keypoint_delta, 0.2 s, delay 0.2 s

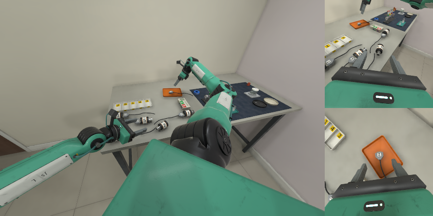R 127 446 868, -46 87 20, 39 -1 92, 76. L -114 414 354, 62 42 67, 69 11 -71, 70. Camera 1373, 0 65 76, 100 0 0

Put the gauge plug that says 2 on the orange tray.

R506487498501500499500500500 L500500500
